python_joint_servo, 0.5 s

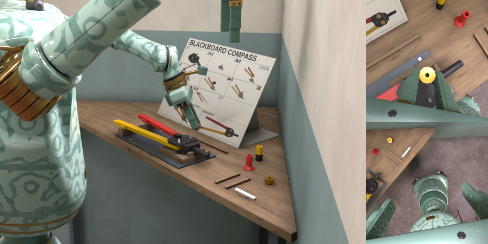R joints 140 17 -105 76 -94 123 -161, 472 -85 444, 0 0 -100, -10 -100 0, 110. L joints 83 68 -91 122 80 -73 65, 474 282 108, 41 -11 -91, -28 -96 -1, 24. Torso joints 328. Base. Camera 169 -1223 662, 17 93 -34, 98 -17 0
right.servo_j([2.436, 0.301, -1.830, 1.321, -1.636, 2.154, -2.811])
right.gripper.move(0.110)
left.servo_j([1.440, 1.189, -1.591, 2.134, 1.390, -1.274, 1.139])
left.gripper.move(0.024)
torso.move(0.328)
base.move(0.000, 0.000, 0.000)

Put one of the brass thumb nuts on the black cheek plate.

left.servo_j([1.410, 1.224, -1.596, 2.127, 1.363, -1.229, 1.095])
left.gripper.move(0.017)
